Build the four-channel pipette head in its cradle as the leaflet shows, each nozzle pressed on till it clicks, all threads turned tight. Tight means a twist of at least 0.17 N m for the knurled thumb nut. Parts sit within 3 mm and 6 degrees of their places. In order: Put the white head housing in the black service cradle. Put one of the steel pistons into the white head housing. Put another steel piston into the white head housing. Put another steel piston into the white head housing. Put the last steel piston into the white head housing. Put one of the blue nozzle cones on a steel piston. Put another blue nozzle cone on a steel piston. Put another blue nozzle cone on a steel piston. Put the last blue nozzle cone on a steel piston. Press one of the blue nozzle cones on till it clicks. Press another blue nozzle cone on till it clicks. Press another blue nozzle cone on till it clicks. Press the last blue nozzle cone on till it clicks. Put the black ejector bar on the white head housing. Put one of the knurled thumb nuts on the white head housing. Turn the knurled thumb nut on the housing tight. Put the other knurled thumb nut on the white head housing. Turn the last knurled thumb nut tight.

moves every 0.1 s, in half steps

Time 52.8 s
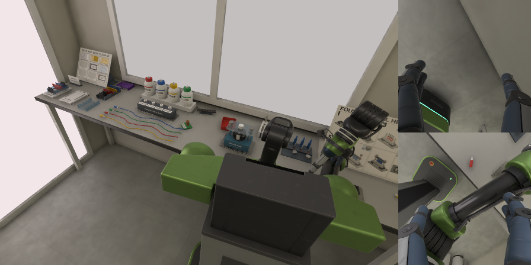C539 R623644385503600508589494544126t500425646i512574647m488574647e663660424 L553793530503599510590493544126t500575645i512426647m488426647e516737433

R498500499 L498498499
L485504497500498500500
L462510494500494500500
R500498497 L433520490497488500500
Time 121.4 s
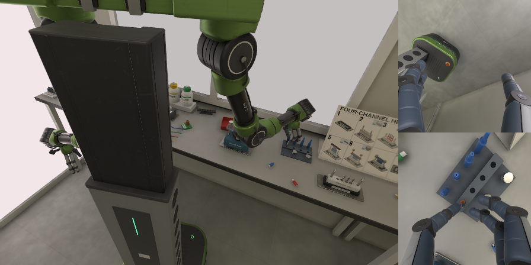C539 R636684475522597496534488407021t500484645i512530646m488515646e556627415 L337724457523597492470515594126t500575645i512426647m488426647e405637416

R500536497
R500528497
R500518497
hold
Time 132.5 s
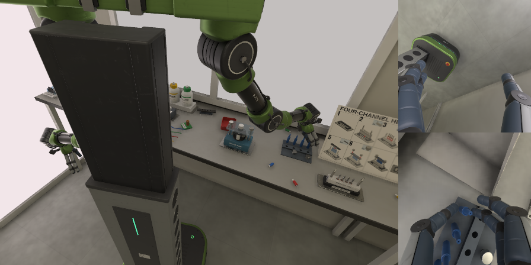C539 R666690475546587480509472404025t500481646i512530646m488518646e572615424 L337724457523597492470515594126t500575645i512426647m488426647e405637416

hold
Rt500505500m500497501
hold
Rt500505500
Rm500497500
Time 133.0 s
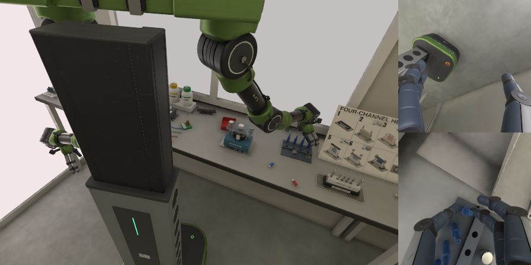C539 R666690475546587480509472404019t500486646i512530646m488515647e572615424 L337724457523597492470515594126t500575645i512426647m488426647e405637416

Rt500502500m500496500
hold
Rm500496500
Rt500502499m500496499
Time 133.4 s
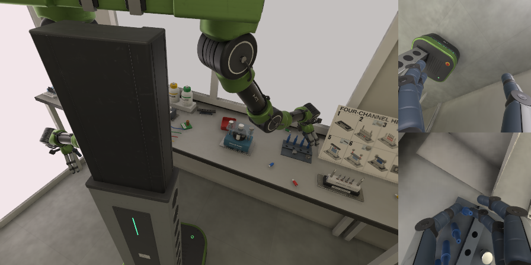C539 R666690474546587480509472404017t500487646i512530646m488513648e572615424 L337724457523597492470515594126t500575645i512426647m488426647e405637416

Rt500503498m500495499
hold
Rt500504498
hold
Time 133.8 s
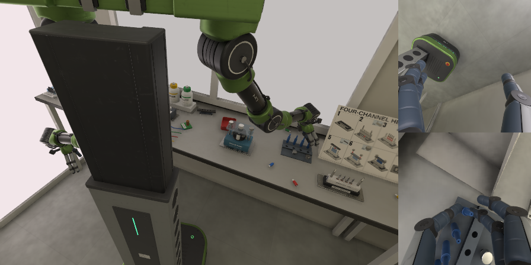C539 R666690474546587480509472404016t500488645i512530646m488512648e572615424 L337724457523597492470515594126t500575645i512426647m488426647e405637416

hold
R498476499
R500452497
R501428488
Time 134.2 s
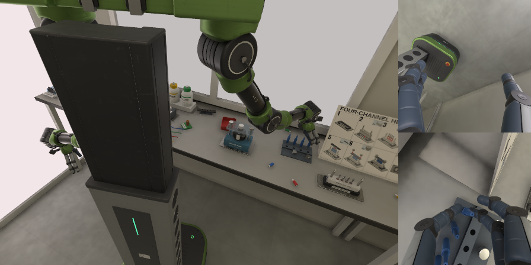C539 R666686474546586480510472404016t500488645i512530646m488513648e571616424 L337724457523597492470515594126t500575645i512426647m488426647e405637416

R505418474500504500500
R512422444497508500500
R519434420497512500500
R526450397497514500500
